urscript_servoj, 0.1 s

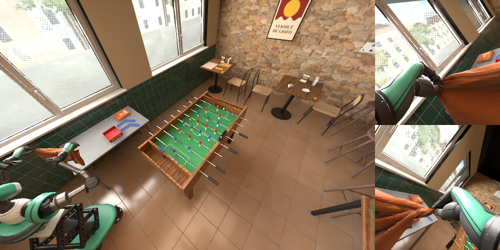R joints 75 57 -38 128 34 -80 52, 547 -200 444, 64 0 -77, 77 0 64, 0, tips 10 45 124, 22 53 126, 4 52 127, -12 47 122, -27 49 109. L joints 57 42 -15 129 25 -89 35, 542 226 441, 64 2 -77, -77 -3 -64, 1, tips 14 -41 124, 21 -56 127, 6 -58 126, -13 -48 122, -28 -49 110. Torso joints 248. Base. Camera -197 -1320 1436, 67 0 -74, -6 -100 -6
servoj([1.3044, 0.9972, -0.6649, 2.2270, 0.5980, -1.3898, 0.9111]) # right
rq_move(255) # right
set_thumb([0.010, 0.045, 0.124]) # right
set_index([0.022, 0.053, 0.126]) # right
set_middle([0.004, 0.052, 0.127]) # right
set_ring([-0.012, 0.047, 0.122]) # right
set_little([-0.027, 0.049, 0.109]) # right
servoj([1.0006, 0.7257, -0.2704, 2.2436, 0.4450, -1.5528, 0.6152]) # left
rq_move(253) # left
set_thumb([0.014, -0.041, 0.124]) # left
set_index([0.021, -0.056, 0.127]) # left
set_middle([0.006, -0.058, 0.126]) # left
set_ring([-0.013, -0.048, 0.122]) # left
set_little([-0.028, -0.049, 0.110]) # left
set_torso([0.248])
set_base([0.000, 0.000, 0.0000])

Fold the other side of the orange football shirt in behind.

servoj([1.3074, 0.9894, -0.6702, 2.2209, 0.5931, -1.3921, 0.9089]) # right
set_thumb([0.017, 0.064, 0.117]) # right
set_index([0.019, 0.037, 0.120]) # right
set_middle([0.005, 0.043, 0.122]) # right
servoj([0.9964, 0.7270, -0.2676, 2.2382, 0.4473, -1.5454, 0.6124]) # left
rq_move(255) # left
set_thumb([0.021, -0.082, 0.101]) # left
set_index([0.019, -0.029, 0.114]) # left
set_middle([0.005, -0.044, 0.119]) # left
set_base([0.005, 0.045, -0.0986])
